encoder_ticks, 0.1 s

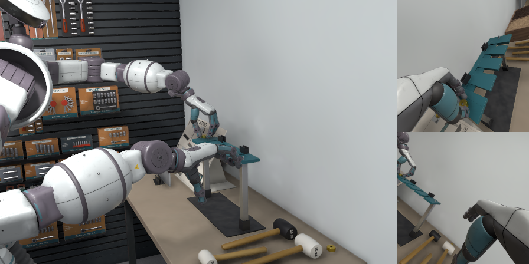R joints -16 57 28 130 52 -28 12, 563 -423 301, 55 15 -82, 79 21 57, 119, tips 21 -14 152, 30 130 154, 6 130 155. L joints 106 51 -95 100 76 -48 18, 766 176 292, 0 2 -100, -82 58 1, 17, tips 22 -38 153, 30 -77 155, 6 -75 153. Torso joints 514. Base. Camera 114 -1455 693, 35 91 -22, 93 -37 -4
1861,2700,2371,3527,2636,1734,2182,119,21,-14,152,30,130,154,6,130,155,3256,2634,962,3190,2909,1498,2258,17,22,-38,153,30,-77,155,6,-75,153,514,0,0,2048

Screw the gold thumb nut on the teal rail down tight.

1862,2700,2371,3527,2636,1734,2182,119,21,-14,152,30,130,154,6,130,155,3231,2627,997,3126,3114,1498,1914,2,23,-52,149,29,-66,152,6,-72,152,514,0,0,2048
